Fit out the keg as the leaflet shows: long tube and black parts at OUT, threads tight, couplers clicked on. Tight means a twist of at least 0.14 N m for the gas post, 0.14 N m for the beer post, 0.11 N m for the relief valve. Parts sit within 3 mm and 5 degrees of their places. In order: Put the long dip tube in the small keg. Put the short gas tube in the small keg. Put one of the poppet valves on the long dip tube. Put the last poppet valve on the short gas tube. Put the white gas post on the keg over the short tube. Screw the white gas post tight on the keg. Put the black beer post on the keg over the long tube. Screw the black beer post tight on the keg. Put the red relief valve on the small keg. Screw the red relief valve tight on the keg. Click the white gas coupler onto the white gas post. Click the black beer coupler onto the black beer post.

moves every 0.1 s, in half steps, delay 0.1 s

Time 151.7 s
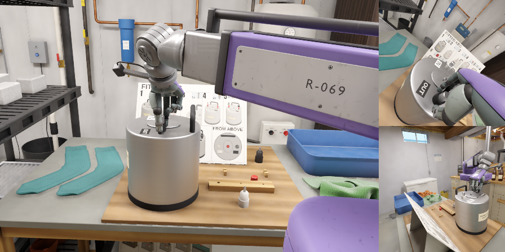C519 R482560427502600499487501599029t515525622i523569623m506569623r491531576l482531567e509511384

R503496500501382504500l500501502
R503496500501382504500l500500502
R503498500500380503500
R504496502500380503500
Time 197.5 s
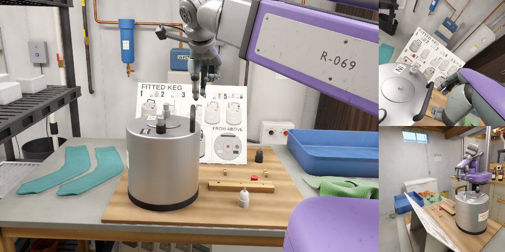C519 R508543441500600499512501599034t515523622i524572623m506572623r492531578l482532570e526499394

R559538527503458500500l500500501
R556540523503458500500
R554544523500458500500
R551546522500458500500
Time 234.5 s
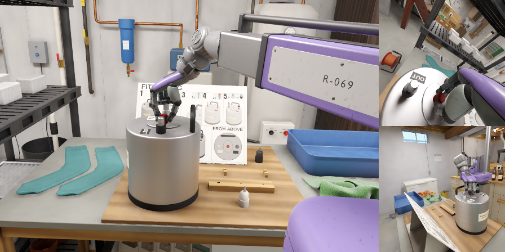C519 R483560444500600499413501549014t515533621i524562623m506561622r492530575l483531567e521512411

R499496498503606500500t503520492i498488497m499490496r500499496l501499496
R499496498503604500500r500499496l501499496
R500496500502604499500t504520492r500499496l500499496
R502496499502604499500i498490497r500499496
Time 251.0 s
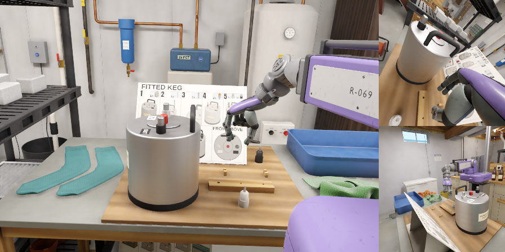C519 R536577443500600500413500549035t515522622i523573623m507572623r491532579l482532570e567526407

R520556456499456498500
R517558455500458500500
R513558456498460501500
R511558460497464500500
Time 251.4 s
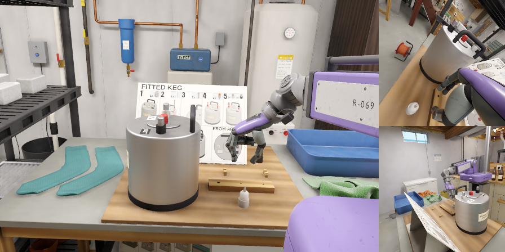C519 R539589434500600500403500522035t515522622i523573623m507572623r491532579l482532570e571535407

R509556469499476498500
R506550478500488500500
R503532488
hold
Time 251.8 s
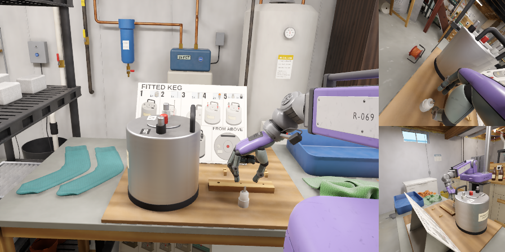C519 R540599429500600500401500511035t515522622i523573623m507572623r491532579l482532570e572543406

R502500499
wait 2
R501512502
R501528502
R501540502
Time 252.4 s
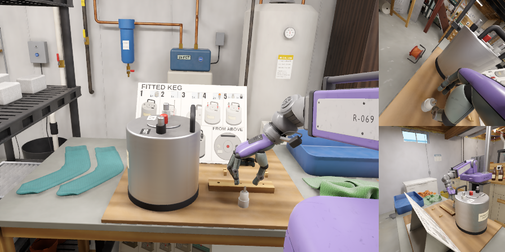C519 R540601430500600500401500511035t515522622i523573623m507572623r491532579l482532570e572545406

R502542499
R502540499
R502536499
R502520499
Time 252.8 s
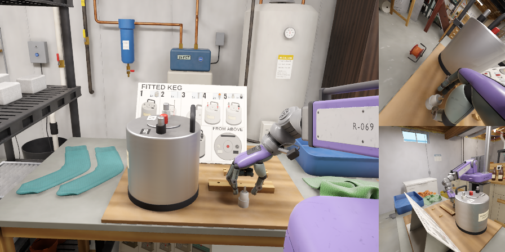C519 R540609430500600500401500511035t515522622i523573623m507572623r491532579l482532570e572552407

hold
R502498499
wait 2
R502498499500502500500t500503500i500498500m500496500
Rt500504500i500496500m500495500
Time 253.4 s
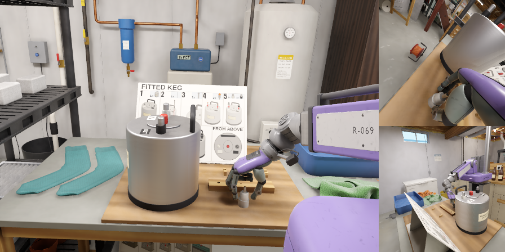C519 R540611430500600500401500511035t515523622i523572623m507572623r491532579l482532570e572553407

Rm500495500
Rt500503500i500496500m500495500
Rt500503500i500496500m500495500
Rt500503500i500496500m500495500
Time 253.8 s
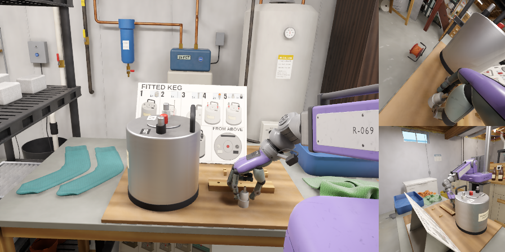C519 R540611430500600500401500512025t515527622i523568623m506565623r491532579l482532570e572553407

Rt500503501i500496500m500494500
Rt500501501i500496500m500497500
Rt500499500i500495499m500500499
Ri500495499
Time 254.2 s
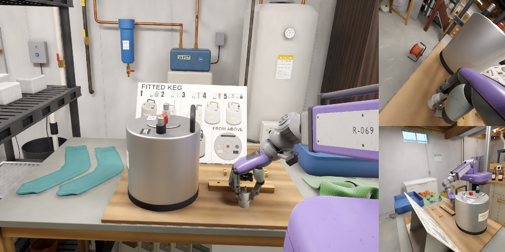C519 R540611430500600500401500512020t515528623i523563623m507562624r491532579l482532570e572553407

Rt500507498i500499500m500496499r500500499
Rt501515496i500498500m499493498r500499496l501500498
Rl501499496
Rt502515496i499494499m499492497r500499496l502499496
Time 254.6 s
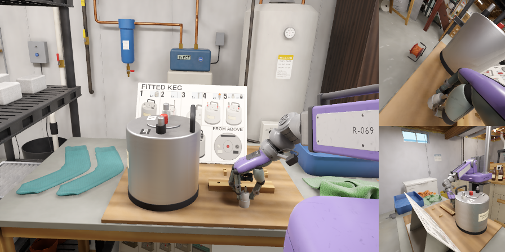C519 R540611430500600500401500512018t515529622i524562623m506561623r491531577l482532569e572553407

Rm500491497r500499496l502499496
Ri499493499r500499496l501499496
Rt501515495r500499496l501499496
Rr500499496l501499496
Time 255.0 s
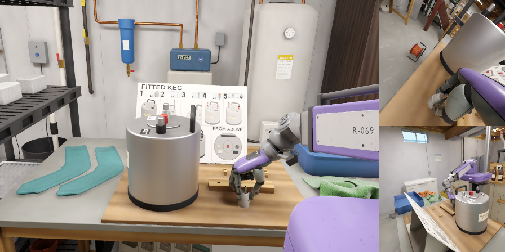C519 R540611430500600500401500512017t516529622i524561623m506561623r491530573l484530563e572553407

Rm499491496r500499496
Rt501516495r500499496l500500498
Rr500499496
Rt501517494m500491496r500499496l500501499
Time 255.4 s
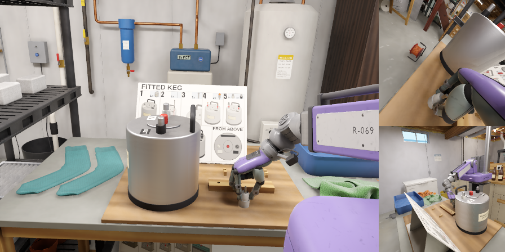C519 R540611430500600500401500512017t515529622i524561623m506560623r492529569l484530559e572553407

R502494499i498493498r500500496l500501499
R500474500t501518494m500490496l500501499
R498450504r500500497
R491420511i499492498r500500497
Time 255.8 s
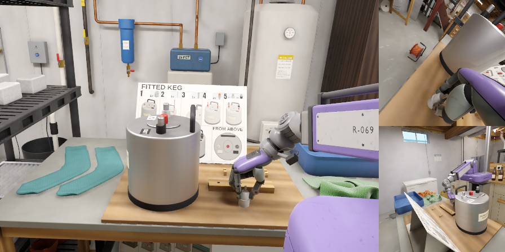C519 R540608430500600500401500512017t515530622i523562623m506560623r492528566l483531557e572549407

R484400519
R478390524t501519493m500489495
R474388526498502501500r500501498
R471388528498506501500
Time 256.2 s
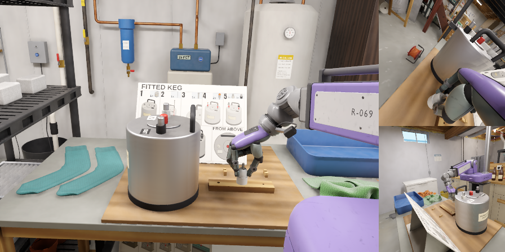C519 R537589434501600500401501512017t515530622i524561623m507561623r492528565l483531556e568533410

R470392530500508500500
R465394530500510500500
R459396532501510502500
R453398534501512502500
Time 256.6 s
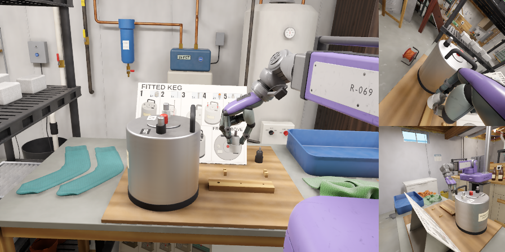C519 R530568440501600499402501517017t515530622i524561623m507561623r492529564l483531556e562516415

R449400535501512502500
R443406537498512501500
R437412539498512501500
R426420541501514502500
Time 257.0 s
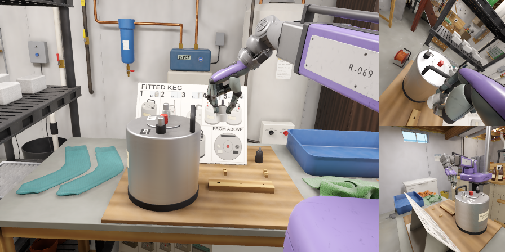C519 R519549447501600499403501525017t515530622i524561623m507561623r492529564l483531556e552500421

R417432543501512502500
R409452541501510502500
R402472542501510502500
R401502537501510502500
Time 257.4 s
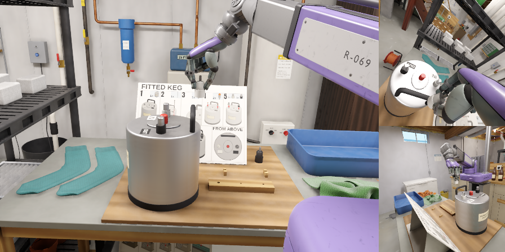C519 R502537455501600499405501533017t515530622i524561623m507561623r492529564l483531556e536492428

R405526532501508502500
R428542523
R455542513t501518494m498488494
R482530503
